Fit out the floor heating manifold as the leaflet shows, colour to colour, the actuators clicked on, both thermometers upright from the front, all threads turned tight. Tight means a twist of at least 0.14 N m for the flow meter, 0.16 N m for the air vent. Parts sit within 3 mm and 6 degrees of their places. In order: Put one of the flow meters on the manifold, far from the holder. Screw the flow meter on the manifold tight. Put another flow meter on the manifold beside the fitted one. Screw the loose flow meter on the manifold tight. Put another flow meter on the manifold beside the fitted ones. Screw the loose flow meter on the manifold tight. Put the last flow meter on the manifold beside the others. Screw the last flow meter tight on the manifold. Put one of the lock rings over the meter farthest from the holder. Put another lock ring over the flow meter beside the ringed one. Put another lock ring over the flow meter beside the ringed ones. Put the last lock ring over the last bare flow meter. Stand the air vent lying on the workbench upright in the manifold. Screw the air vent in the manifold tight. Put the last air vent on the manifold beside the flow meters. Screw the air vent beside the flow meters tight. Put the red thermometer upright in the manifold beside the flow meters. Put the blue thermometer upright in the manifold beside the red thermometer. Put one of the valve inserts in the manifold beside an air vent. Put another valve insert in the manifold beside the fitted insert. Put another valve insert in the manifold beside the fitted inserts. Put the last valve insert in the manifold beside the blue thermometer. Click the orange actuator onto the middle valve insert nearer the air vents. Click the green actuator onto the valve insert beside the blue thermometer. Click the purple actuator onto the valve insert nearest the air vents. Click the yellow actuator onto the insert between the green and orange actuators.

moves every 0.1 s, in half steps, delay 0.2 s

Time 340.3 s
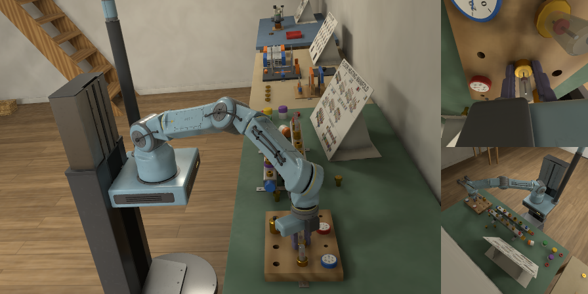C527 R536686469500600500408500460026e495618537

hold
R500482500
R502464502500498500500
R501450515500496498500
R503442533500492500500
R509438565500488500500
R514438593500482500500
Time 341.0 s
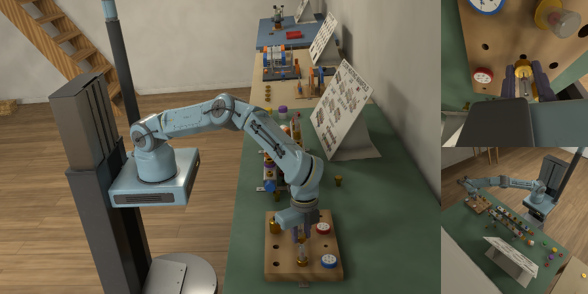C527 R536680470500600500409500459026e494614539

R515444607500478502500
R514454611500476502500
R517460618500474500500e494434593
R515462619500472500500
R517468620500472502500
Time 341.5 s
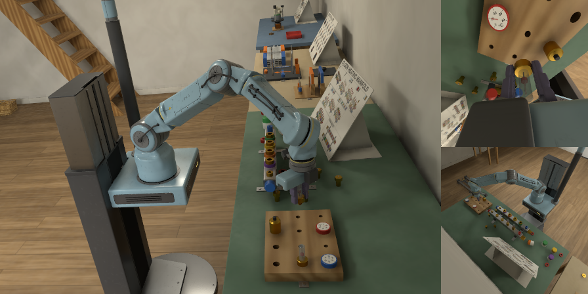C527 R539664495501600500417500444026e494593560

R516470622500470502500
R516474622502470500500
R516476622502470500500
R517480620500472500500
R516482622500474500500
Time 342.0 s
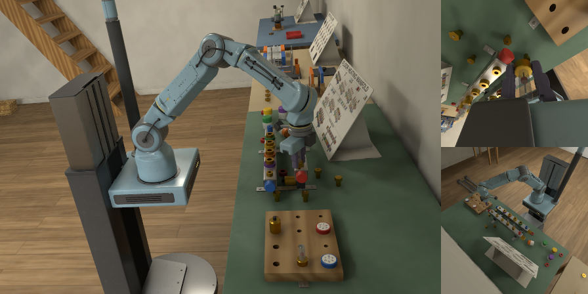C527 R544656528501600500436500423026e489578582

R516484622500476500500e481480565
R517490620500478502500
R516500615500480502500
R512508602500484500500
R509520569502490500500
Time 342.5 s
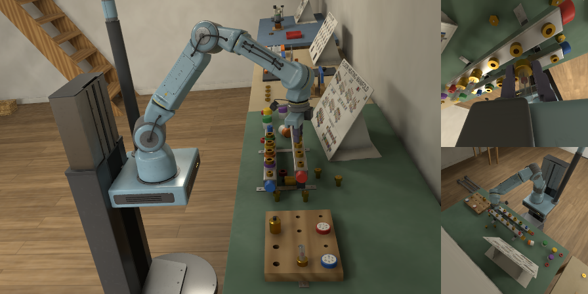C527 R548651562500600500456500410026e483571599

R505526536
R502520511
hold
hold
hold
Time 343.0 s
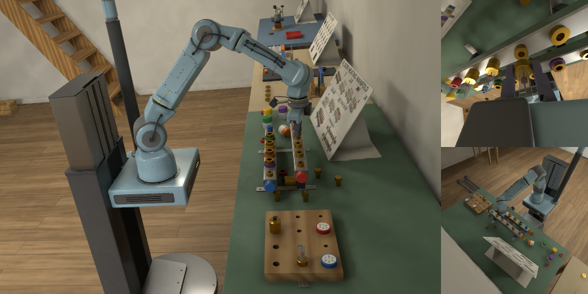C527 R551656578500600500464500407026e483572606

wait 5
R500512498
R500526498
R500530500
R500524500
R500514498
